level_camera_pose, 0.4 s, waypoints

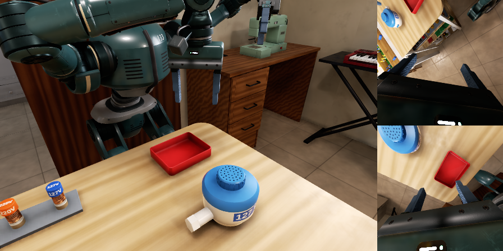R 13 211 483, 0 100 0, -98 0 18, 75. L 247 136 821, -12 89 -45, 22 46 86, 110. Base. Camera 401, -1 51 86, 100 3 0
R503553371500600500402500518075 L562534455488589455522546586110 B500500500

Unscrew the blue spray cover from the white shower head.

R507554359500600500449500586075 L574539450480559422467571562110
